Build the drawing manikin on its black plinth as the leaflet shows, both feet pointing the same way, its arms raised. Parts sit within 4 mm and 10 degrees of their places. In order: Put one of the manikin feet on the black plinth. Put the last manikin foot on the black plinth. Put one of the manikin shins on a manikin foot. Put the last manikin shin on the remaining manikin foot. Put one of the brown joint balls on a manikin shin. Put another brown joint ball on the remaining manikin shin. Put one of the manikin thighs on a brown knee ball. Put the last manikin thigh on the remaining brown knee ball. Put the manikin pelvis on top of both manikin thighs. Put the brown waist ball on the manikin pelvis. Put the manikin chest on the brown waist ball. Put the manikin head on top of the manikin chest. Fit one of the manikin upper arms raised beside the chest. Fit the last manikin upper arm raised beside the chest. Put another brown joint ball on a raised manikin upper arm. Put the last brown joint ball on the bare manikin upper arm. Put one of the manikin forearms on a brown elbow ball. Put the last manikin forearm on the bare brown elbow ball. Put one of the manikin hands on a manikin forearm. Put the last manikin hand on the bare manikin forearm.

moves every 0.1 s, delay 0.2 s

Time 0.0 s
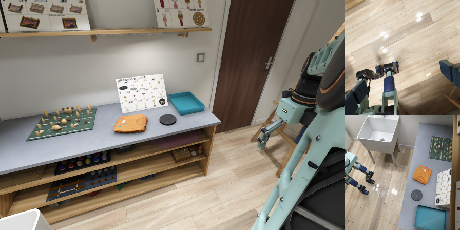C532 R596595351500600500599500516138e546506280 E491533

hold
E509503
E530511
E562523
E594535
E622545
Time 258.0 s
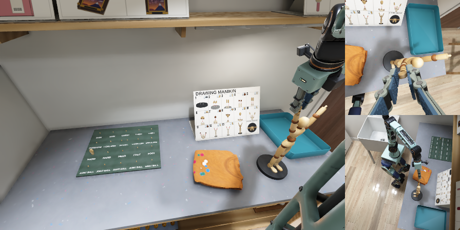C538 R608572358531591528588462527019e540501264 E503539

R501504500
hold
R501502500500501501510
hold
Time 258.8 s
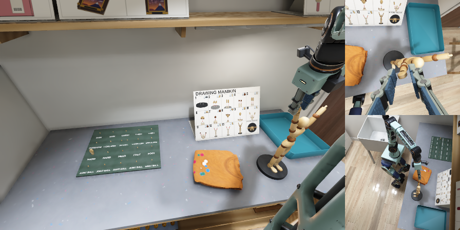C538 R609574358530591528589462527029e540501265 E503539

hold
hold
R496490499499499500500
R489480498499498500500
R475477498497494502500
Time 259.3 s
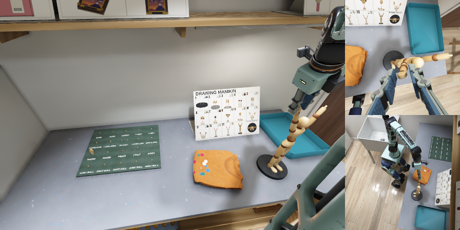C538 R608573358530591528589462527029e540501265 E503539

R461483499494490504500
R452496503494490504500
R449509505495491504500
R448517506495491504500
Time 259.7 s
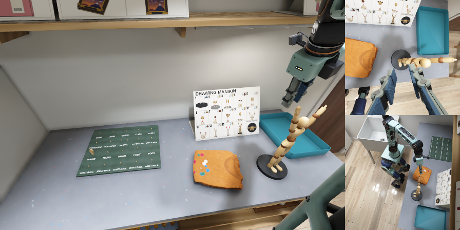C538 R596565358525593526586467538029e541501261 E503539

R450520506496492503500
R450521506496491504500
R450520506496491504500
R450521507497491504500
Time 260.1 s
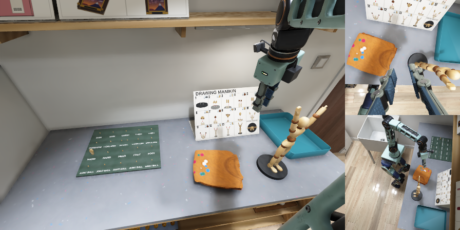C538 R573573360517596522582473551029e540501259 E503539

R449521506497491504500
R451520505497491505500
R451521506497491505500
R451521507497491504500
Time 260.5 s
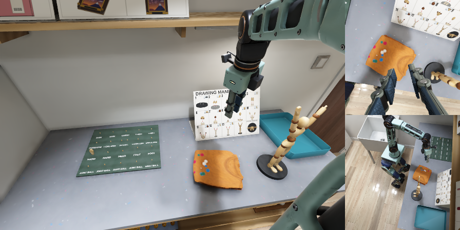C538 R551581363509598519575481563029e538501262 E503539

R450521506497491504500
R451520506498491505500
R450520506498491505500
R450521506498491505500
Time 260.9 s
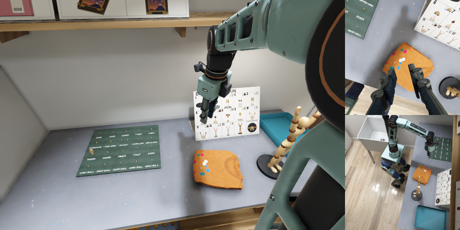C538 R530591365501599515567488573029e533502268 E503539

R450521507499491505500
R450520506499490505500e481506517
R451520506499491505500e479507517
R451520506499491505500
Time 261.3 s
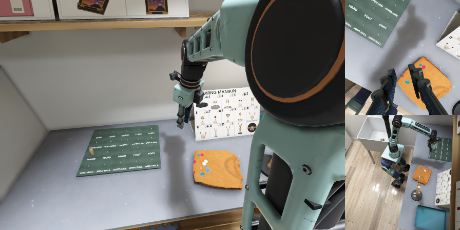C538 R508600368493599512557494582029e527503276 E503539

R451520507499491505500
R451520507500491505500
R450521506500491506500
R451521506500491506500
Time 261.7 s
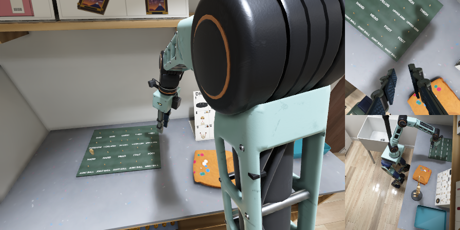C538 R486609370485599508545500589029e518507284 E503539

R452520507500491505500
R451520507500491505500
R450520506501491506500
R451520506501492506500e481518518
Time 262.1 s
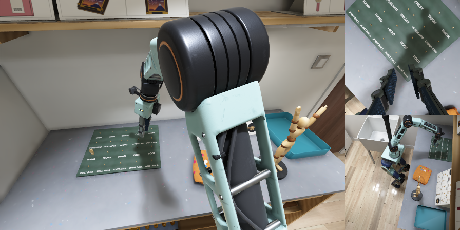C538 R464618373477597504532503595029e510513293 E503539

R451520507501492506500e480521519
R450521507501491506500e481523520
R451521507501491506500
R452520507502492506500
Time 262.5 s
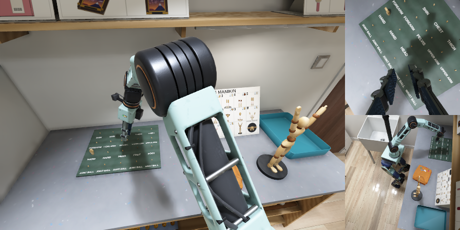C538 R443627375469595501519505598029e501522302 E503539

R451520507502492507500
R450520507502492507500
R450521507502492506500
R450521507502493506500
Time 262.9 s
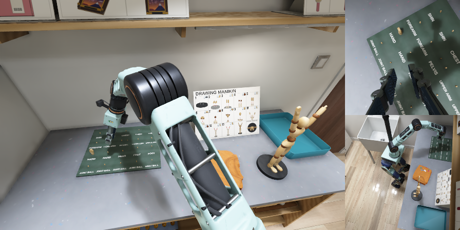C538 R421636378461592498506505600029e493534311 E503539

R451521507502494506500
R453523507502493506500
R457525506502493506500
R470523505502495505500
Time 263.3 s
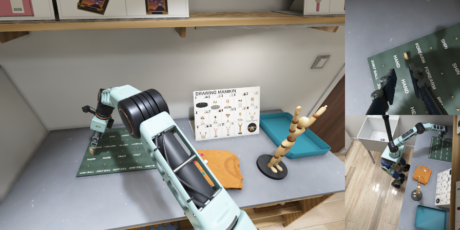C538 R399645380455589494495504600029e484551318 E503539

R483518504502497504500
R493509503
R498503501501499501500
hold
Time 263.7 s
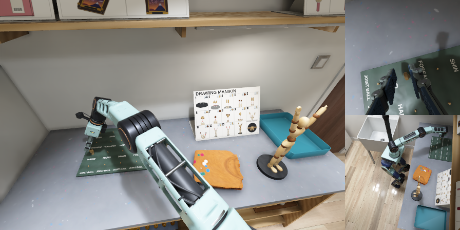C538 R388655381451587493487501599029e479569323 E503539

hold
R500506501
R500513502
R500518502501500499500
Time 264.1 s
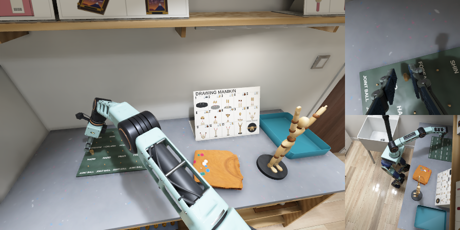C538 R388655382450586493487501599029e479570323 E503539

R500516501
R500512499500500500500
R500508500
hold
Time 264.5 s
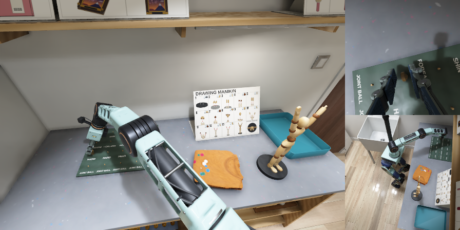C538 R388662382451587493487500599029e478574324 E503539

hold
R500500500500500500471
hold
hold
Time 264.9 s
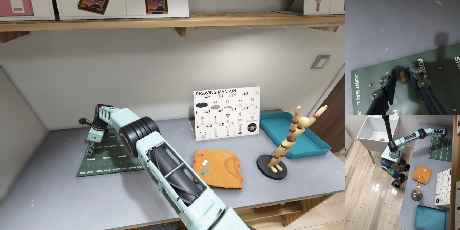C538 R388663382451587493487500599029e478576324 E503539

hold
hold
hold
hold
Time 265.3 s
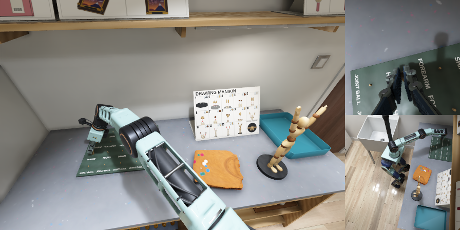C538 R388663382451587493487500599007e478576324 E503539

hold
R500491500500501500500
R502482500499503499500e498486495
R512477498496508497500
R523480496493512496500
R537481495493514495500
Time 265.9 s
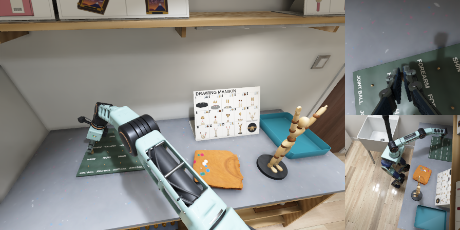C538 R388660382451587494489501599007e478573323 E503539

R546484493493513495500
R551486491493513496500
R552488491494512495500
R552488492494513495500e517465487
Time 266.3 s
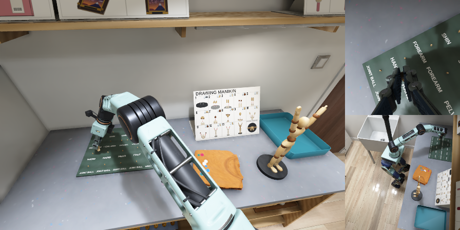C538 R403651380455589495508510599007e483554320 E503539

R551489492493514495500
R552490492493515495500
R553490492493515494500
R552489491493515494500
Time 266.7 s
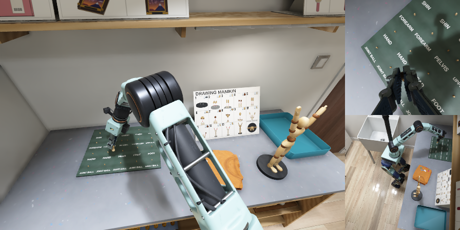C538 R425646376459591496529518594007e492538315 E503539

R552489492494515495500
R552489492494515495500
R552489492494515495500e513483485
R552490492494516495500
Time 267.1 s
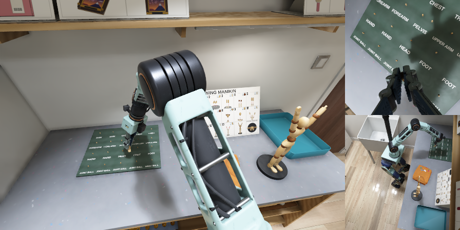C538 R448642373464593496551523583007e501526309 E503539

R551490492495516495500
R551489492495515495500
R552489492495516495500
R552489492496516495500
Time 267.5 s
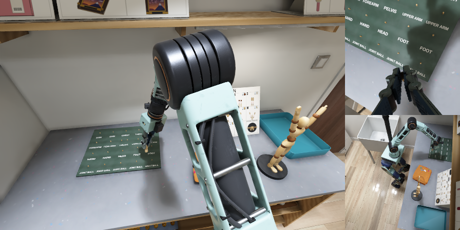C538 R470637369469595497571525566007e508519302 E503539

R551490492496515495500
R552489492496514496500
R551490493497512496500e511492491
R551490492497513496500e509493491
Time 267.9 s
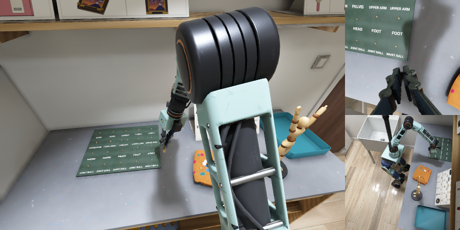C538 R493632366475597498586523546007e515513296 E503539

R547491492497513496500
R538494494498510497500
R524497497498506498500
R512499499
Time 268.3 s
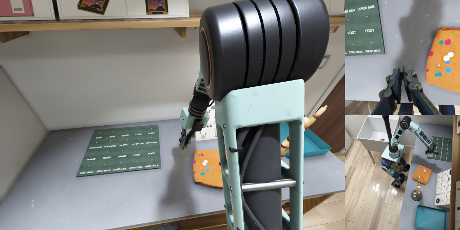C538 R515628363479598499594520527007e520510292 E503539

R504499500500501499500
hold
hold
hold
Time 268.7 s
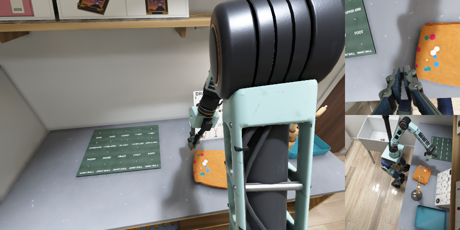C538 R521627362481598498596519521007e522509291 E503539

R500496500e499496501
R500489500e499489501
R499481500e500482500
R499475500e501478499
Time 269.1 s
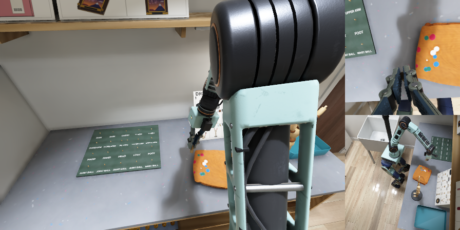C538 R521627362481598498596519521007e522509291 E503539

R500473500e501477498
R500475500e501478499
R500478500e500479500
R500480500e500480501
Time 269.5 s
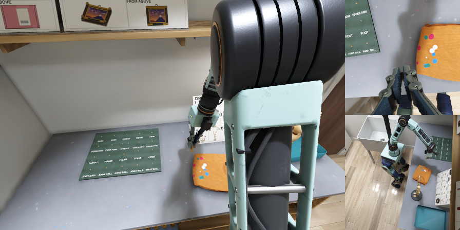C538 R521625362481598499596519521007e522509290 E503539

R500481500e500480502
R500482500e499480502
R500485500e498481504
R500492500e499488503
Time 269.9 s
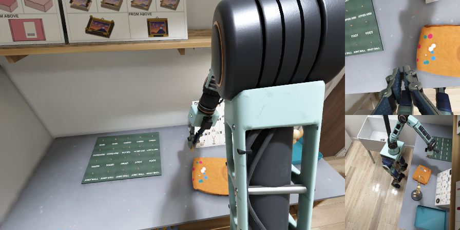C538 R521625362481598498596519521007e522509290 E503539

hold
hold
hold
hold
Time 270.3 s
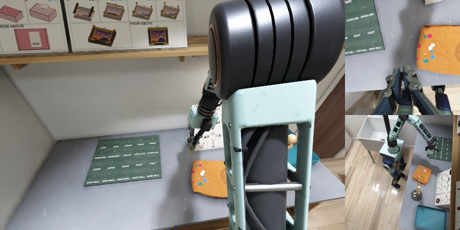C538 R521627362481598498596519521007e522509291 E503539

R509491501499503499500
R519483502499507498500
R530474503498511498500
R538469504498513497500
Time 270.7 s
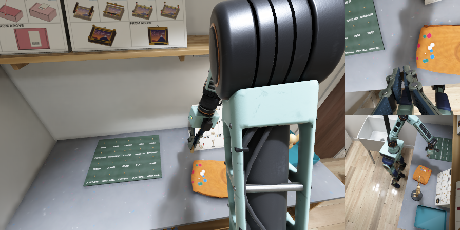C538 R523626362482598498596518520007e522509291 E503539

R541466504498514497500
R541466504498514497500
R542467504498513497500
R542468504499512496500
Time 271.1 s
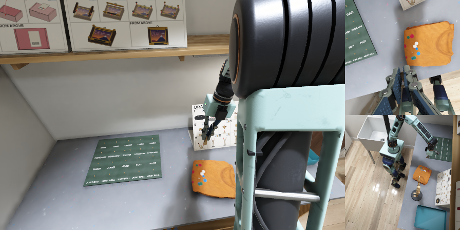C538 R538613364485599499599515501007e526507287 E503539

R543469504499513496500
R544470504499514497500
R545472505499514497500
R546474505499514497500e504506517
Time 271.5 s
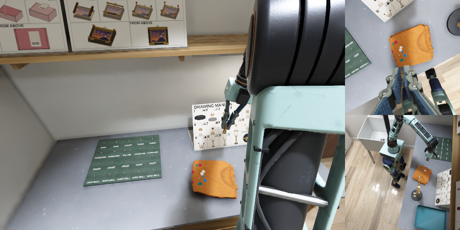C538 R556599365490599500598510481007e530507287 E503539

R548475505499515496500e505508520
R548478505500516496500e508509520
R550481505500517496500
R550484505500517496500
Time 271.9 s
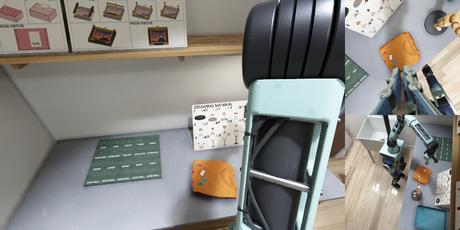C538 R576587367494600500592506460007e532509294 E503539

R550488505501518496500
R548493505501517496500
R547497505501517495500
R545501505502518496500
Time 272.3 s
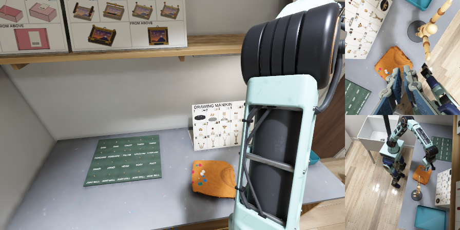C538 R598579370500600501578501438007e539515304 E503539

R547505504502518496500
R549509504502516496500
R549512505502513496500
R550513506503512496500e533525516
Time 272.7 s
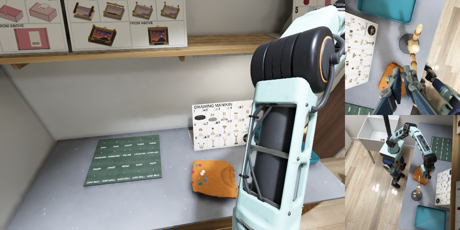C538 R619579372505600502559498419007e550522313 E503539

R550515505503513497500
R547518504503514497500
R532518502503511497500
R516515501502508497500
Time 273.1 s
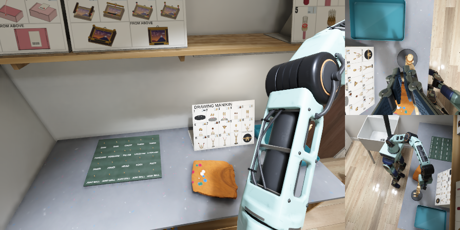C538 R640585374510599503542498409007e565534319 E503539

R505508501
R501503501500501499500
hold
hold
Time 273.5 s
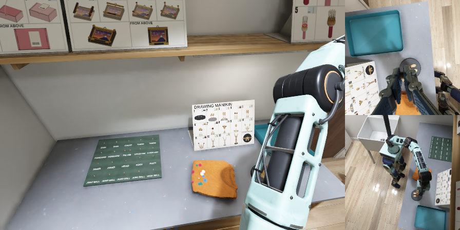C538 R649592374514599504530500405007e570538321 E503539

R499501497501499500500
R498503493501498500500
R498504492
R499504494500499499500
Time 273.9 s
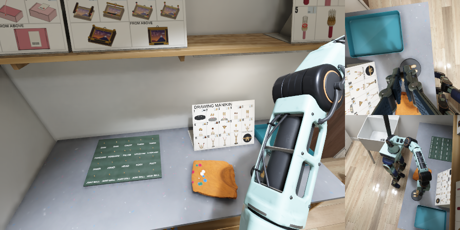C538 R649592374514599504530500405007e569538321 E503539

R499504497
R499503498
R499504499
R498505499
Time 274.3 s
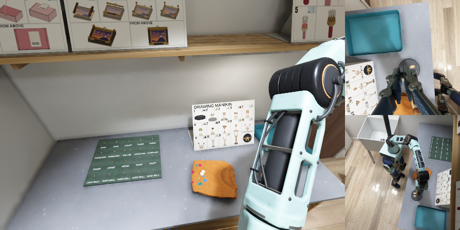C538 R649594371514599505532500405007e565534320 E503539

R498505499
R498504499
hold
R500501500
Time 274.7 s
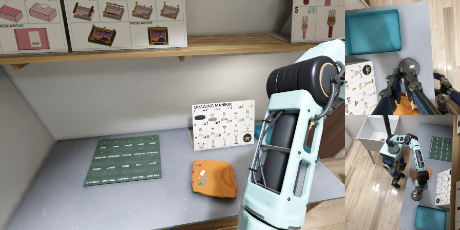C538 R648596371514599505532500405007e564534320 E503539

hold
hold
R499502500
R499503500
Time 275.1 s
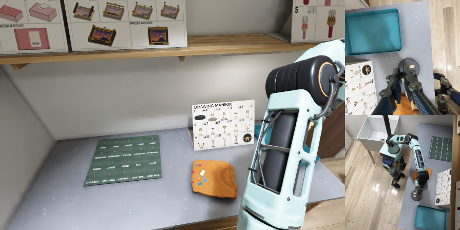C538 R648596371515599505532500405007e564534320 E503539

R499503500
R499502500500500500517
hold
hold
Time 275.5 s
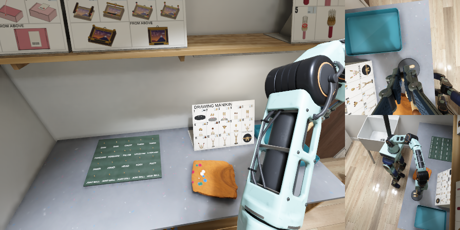C538 R648597371514599505532500405007e563534320 E503539

hold
hold
hold
R504489500500500501500
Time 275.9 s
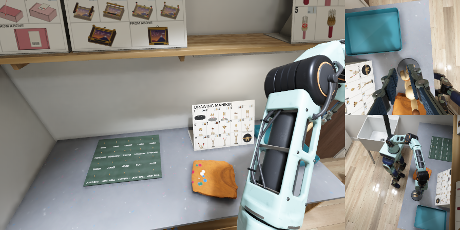C538 R647598371515599505532500405024e563534320 E503539

R508477499
R512471484499500502500
R513469469499500503500
R513470458500500503500
